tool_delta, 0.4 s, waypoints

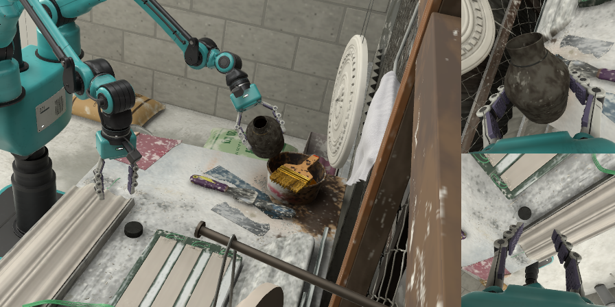R -183 832 1048, 0 100 0, -89 0 -46, 64. L 203 822 1336, 51 60 -62, -85 47 -24, 98. Camera 994, 7 55 83, 99 -12 0

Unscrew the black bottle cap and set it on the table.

R500500500 L425385490526475518490
